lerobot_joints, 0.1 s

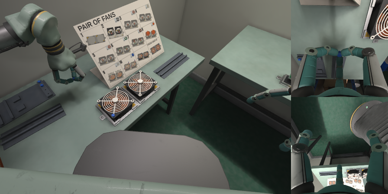R joints 110 80 -91 137 -117 125 91, 297 -355 195, 0 0 -100, -24 97 0, 142, tips 0 -82 147, 71 41 147, -71 41 147. L joints 86 60 -84 107 -129 114 -90, 464 339 110, 0 1 -100, -16 -99 -1, 9, tips 0 13 131, 12 -5 132, -11 -6 131. Torso joints 318. Base. Camera 96 6 543, 57 5 -82, 8 -100 0
{"right_j1.pos": 110.3, "right_j2.pos": 80.2, "right_j3.pos": -90.8, "right_j4.pos": 137.2, "right_j5.pos": -117.5, "right_j6.pos": 124.9, "right_j7.pos": 90.9, "right_grip.pos": 100, "right_thumb_x.pos": 0.0, "right_thumb_y.pos": -81.8, "right_thumb_z.pos": 146.7, "right_index_x.pos": 70.7, "right_index_y.pos": 40.8, "right_index_z.pos": 146.7, "right_middle_x.pos": -70.7, "right_middle_y.pos": 40.8, "right_middle_z.pos": 146.7, "left_j1.pos": 86.1, "left_j2.pos": 60.2, "left_j3.pos": -83.6, "left_j4.pos": 107.0, "left_j5.pos": -129.3, "left_j6.pos": 114.4, "left_j7.pos": -90.3, "left_grip.pos": 6, "left_thumb_x.pos": 0.0, "left_thumb_y.pos": 12.6, "left_thumb_z.pos": 131.4, "left_index_x.pos": 11.6, "left_index_y.pos": -5.4, "left_index_z.pos": 131.9, "left_middle_x.pos": -10.7, "left_middle_y.pos": -5.8, "left_middle_z.pos": 131.3, "t1.pos": 318.4, "forward.pos": 0.0, "left.pos": 0.0, "turn_left.pos": 0.0}

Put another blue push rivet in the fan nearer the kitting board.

{"right_j1.pos": 110.3, "right_j2.pos": 80.3, "right_j3.pos": -90.8, "right_j4.pos": 137.2, "right_j5.pos": -117.4, "right_j6.pos": 124.9, "right_j7.pos": 90.9, "right_grip.pos": 100, "right_thumb_x.pos": 0.0, "right_thumb_y.pos": -81.8, "right_thumb_z.pos": 146.7, "right_index_x.pos": 70.7, "right_index_y.pos": 40.8, "right_index_z.pos": 146.8, "right_middle_x.pos": -70.7, "right_middle_y.pos": 40.8, "right_middle_z.pos": 146.8, "left_j1.pos": 85.5, "left_j2.pos": 51.1, "left_j3.pos": -82.7, "left_j4.pos": 108.7, "left_j5.pos": -130.4, "left_j6.pos": 115.8, "left_j7.pos": -80.3, "left_grip.pos": 0, "left_thumb_x.pos": 0.0, "left_thumb_y.pos": 9.5, "left_thumb_z.pos": 129.6, "left_index_x.pos": 8.9, "left_index_y.pos": -3.1, "left_index_z.pos": 130.2, "left_middle_x.pos": -8.0, "left_middle_y.pos": -3.9, "left_middle_z.pos": 129.5, "t1.pos": 318.4, "forward.pos": 0.0, "left.pos": 0.0, "turn_left.pos": 0.0}
